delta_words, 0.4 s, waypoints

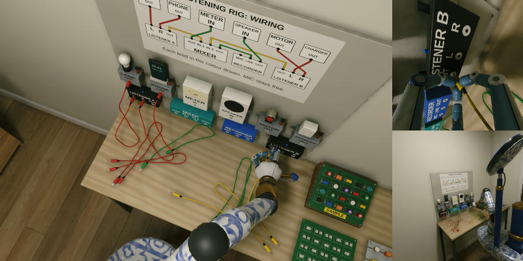R 294 1174 388, 22 48 85, -41 83 -36, 9, tips 0 -11 131, 11 6 131, -11 6 131. Base. Camera 1282, 1 93 38, 100 -1 0

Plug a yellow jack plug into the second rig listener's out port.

R right 3 up 2 away 3 tipaway 4 cw 1 tipright 2 close 9t500505495i489494492m511494492 B500500500
